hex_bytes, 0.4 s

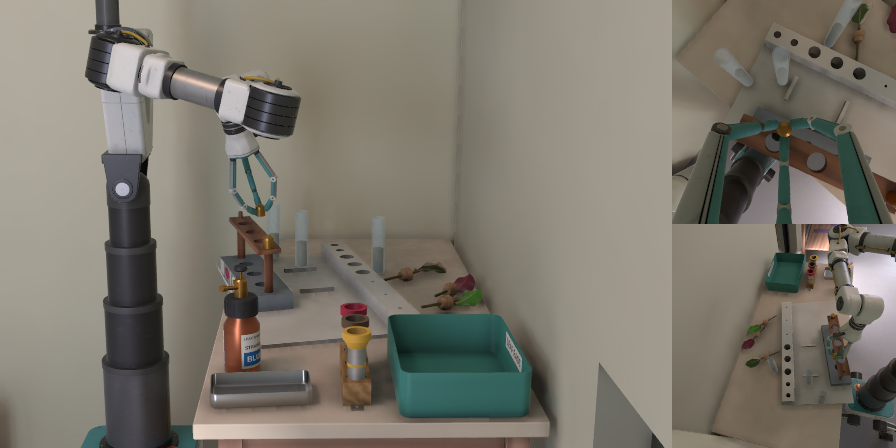R -181 519 2312, 23 95 22, 22 17 -96, 19, tips 0 -15 199, 14 9 199, -14 9 199. Base. Camera 705, 0 24 97, 100 0 0

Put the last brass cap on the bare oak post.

6965EC80680C8127C1F9B800800800800800800800800800800800800
